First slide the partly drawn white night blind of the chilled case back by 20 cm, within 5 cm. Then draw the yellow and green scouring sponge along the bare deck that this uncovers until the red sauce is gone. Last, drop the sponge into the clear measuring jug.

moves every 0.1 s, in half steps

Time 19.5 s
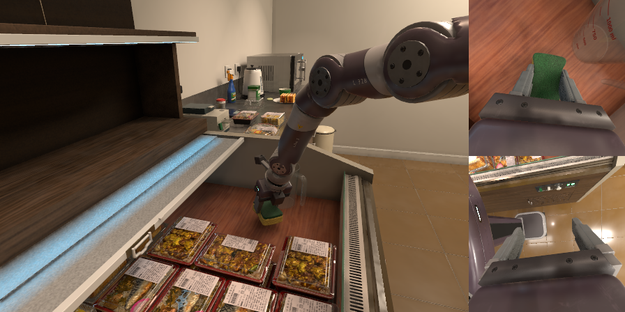C522 R643523361458590509528503596094e667427302 L520624444484588544595501532049e545517380

L513466492511496506500
L520454489515494508500
L529452484517494509500
L530444488519492511500
L534436491521490511500
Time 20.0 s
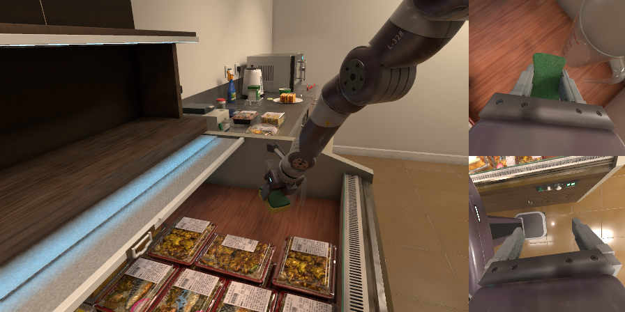C522 R643522361458590509528503596094e667427302 L525610443473579556592504538049e555514368

L537426496524488514500
Re500502500 L540422502528488514500e549478457
Re500504500 L541424510530488517500e543472480
Re500504500 L541430522530488517500e540472504
L542434533528488514500e538480514
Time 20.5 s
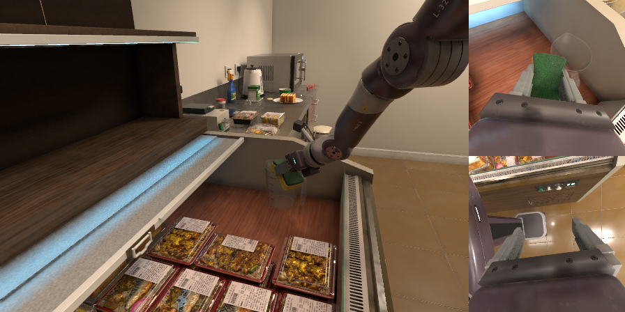C522 R643523361458590509527503596094e667427302 L535590447457557570587505549049e567507360

L537444536525490512500e534494515
L531456533521492511500e528502516
L521474521513496508500
L509486507
L500496498502500500500
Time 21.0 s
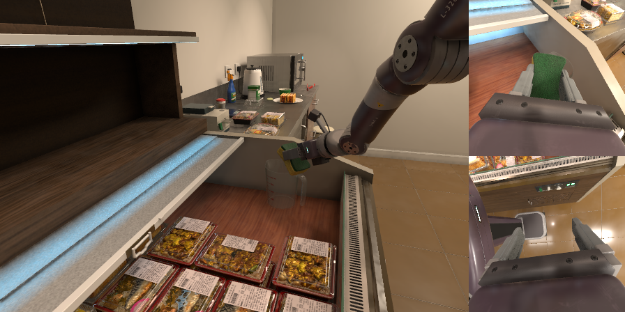C522 R643522361458590509528503596094e667427302 L540583453450545574584505554049e573506363

L501498496
L500498498
L503492519507496505500e505510519
Re500504498 L503484545517492509500e511528536
Re500500500 L502478565524490514500e513546547
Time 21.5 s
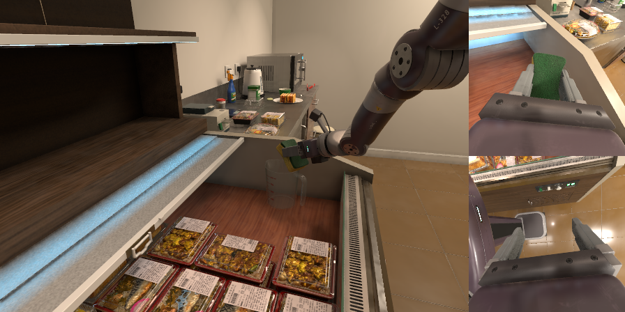C522 R643522361458590509528503596094e667428301 L540581460446537575582504557049e574509366

Re500496502 L499476575528490516500e513560550
Re500498502 L486488569528490514500e505576547
Re500498502 L473500557528490514500e496586538
Re500498502 L472512536521492511500e494586525
Re500498502 L481524519513496506500e494576511
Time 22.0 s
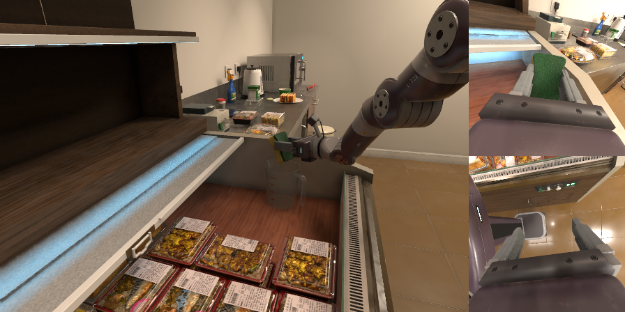C522 R643522361458590509528503596094e667427301 L535581475436515575576501565049e575528377

Re499498504 L491532509e496568499
Re501498504 L498538500e499562494
Re501498504 L501526496e499540494
Le500518500
hold
